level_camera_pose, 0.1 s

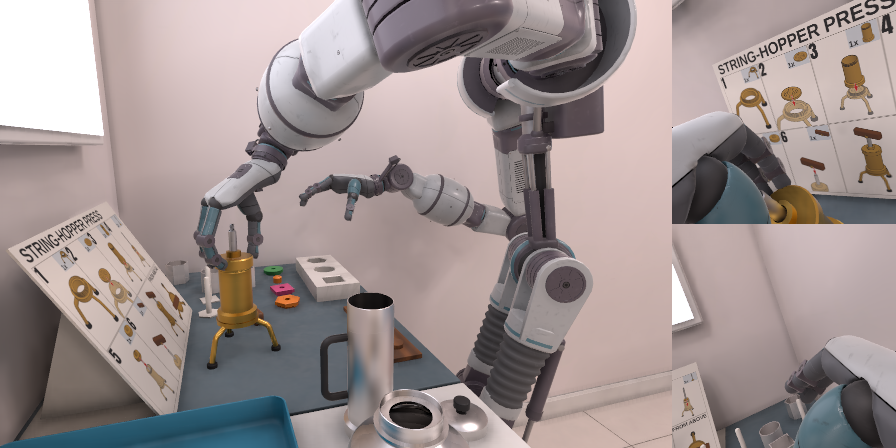R -29 162 1109, -50 53 -69, -87 -30 40, 119, tips 21 -14 152, 30 130 154, 6 130 155. L -185 185 697, 0 100 0, 63 0 77, 59, tips 21 -17 153, 30 -97 154, 5 -95 154. Base. Camera 1192, 0 19 98, 100 1 0
R493541527450553431413470540119t500500500i500500500m500500500 L454546424500600500563500577059t500500500i500500500m500500500 B500500500

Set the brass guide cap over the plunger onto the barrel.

L454547424499600500563501577044t502470495i499519497m501510498
